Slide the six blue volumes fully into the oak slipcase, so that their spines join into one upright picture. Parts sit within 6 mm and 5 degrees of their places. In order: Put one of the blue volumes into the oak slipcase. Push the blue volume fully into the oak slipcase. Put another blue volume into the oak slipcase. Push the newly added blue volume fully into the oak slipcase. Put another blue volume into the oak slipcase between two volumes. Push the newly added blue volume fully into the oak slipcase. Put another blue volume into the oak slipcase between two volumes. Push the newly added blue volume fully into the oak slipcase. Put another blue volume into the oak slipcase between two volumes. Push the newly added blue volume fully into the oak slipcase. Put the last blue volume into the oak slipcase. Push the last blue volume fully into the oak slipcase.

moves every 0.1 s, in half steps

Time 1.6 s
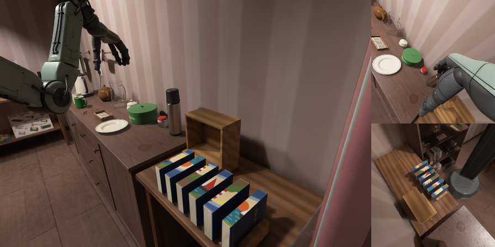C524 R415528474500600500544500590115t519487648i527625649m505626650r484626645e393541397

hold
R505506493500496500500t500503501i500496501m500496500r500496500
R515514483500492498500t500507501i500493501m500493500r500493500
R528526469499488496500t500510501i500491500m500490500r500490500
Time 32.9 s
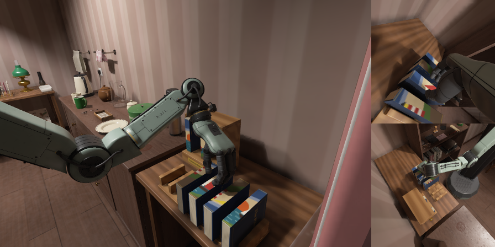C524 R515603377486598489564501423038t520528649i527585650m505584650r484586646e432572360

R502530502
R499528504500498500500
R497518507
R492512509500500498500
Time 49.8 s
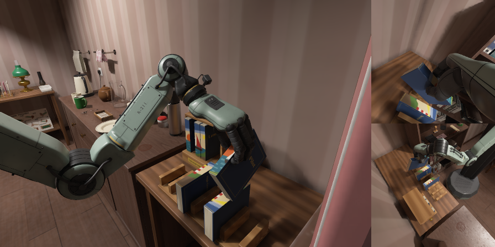C524 R525573364528596499564480426021t521536648i527577650m505576650r484575645e429578352

R431472575527498466500
R426490582531498467500
R423502583532498469500
R424508581532496471500
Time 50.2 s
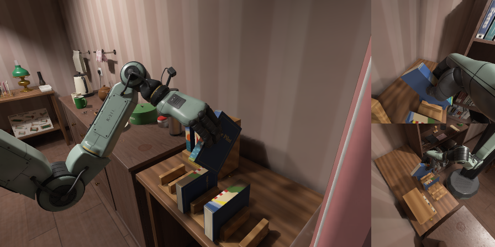C524 R509570383551584520561482423021t521536648i527577650m505576650r484575645e412587353

R424516581532496471500t500536485
R426526582532496471500
R428538580532494471500
R431550575532494471500
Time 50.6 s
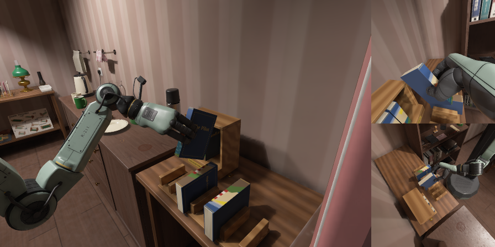C524 R495575399564567538560487421021t521536648i526577650m505576650r484575645e394596347

R434564569529494473500
R441572564529494475500
R450578562527494477500
R460578562524494480500
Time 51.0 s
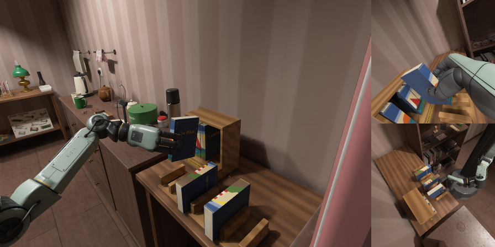C524 R482592416574541553561492421021t521536648i526577650m505576650r484575645e381600337

R469572559524494482500
R478560551519494483500
R487544536514494488500
R496524522509496494500t499536486
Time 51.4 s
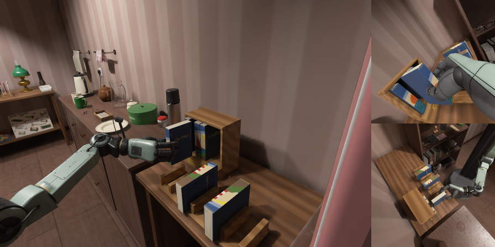C524 R478602426576526560563495422021t520536648i526577650m505576650r484575645e379600336

R499508508
hold
hold
R500498500
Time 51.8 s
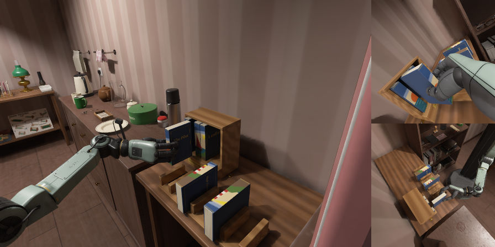C524 R477603427575524561564496423022t520536648i526577650m505576650r484575645e379600337

R504498503500498500500
R511500504498496502500
R515502507496496501500
R513500508
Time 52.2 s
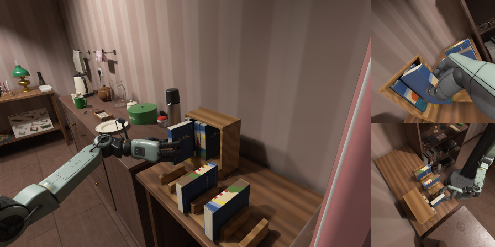C524 R480604428574527562565495425022t520536648i526577650m505576650r484575645e380600337

R511500508
R509500508
R509498506
R509498506
